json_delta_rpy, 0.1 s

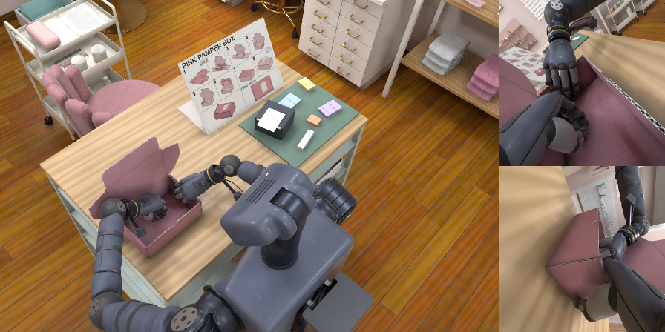R 546 -124 864, 56 12 -82, 2 99 17, 5, tips 15 36 123, 25 55 124, 4 58 124, -13 60 121, -27 63 110. L 549 -10 855, 1 -14 -99, 3 99 -14, 0, tips 15 -43 121, 21 -56 124, 5 -59 125, -13 -61 122, -27 -63 109. Base. Camera -181 371 2233, 39 -44 -81, -72 -69 3

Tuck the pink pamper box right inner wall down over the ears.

{"right": {"position": {"x": -0.2, "y": 0.3, "z": 0.7}, "grip": 0.09, "thumb": {"thumb_x": 0.5, "thumb_y": -1.2, "thumb_z": 0.3}, "index": {"index_x": 0.8, "index_y": 1.0, "index_z": 0.1}, "middle": {"middle_x": 0.0, "middle_y": 1.9, "middle_z": 0.1}, "ring": {"ring_x": 0.0, "ring_y": 2.0, "ring_z": 0.0}, "little": {"little_x": 0.5, "little_y": 1.0, "little_z": 0.1}}, "left": {"position": {"x": -0.1, "y": 0.1, "z": 0.9}, "grip": 0.10}}
